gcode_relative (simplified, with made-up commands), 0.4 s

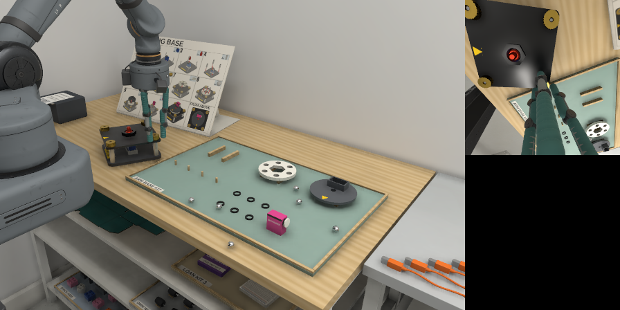R 501 195 877, 0 1 -100, 93 36 0, 33. Camera -171 -648 1319, 69 58 -43, 64 -77 1

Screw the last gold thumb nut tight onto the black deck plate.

G91 G1 X-0.6 Y0.4 Z-0.2 A-0.3 B-0.3 C45.8 S18.8
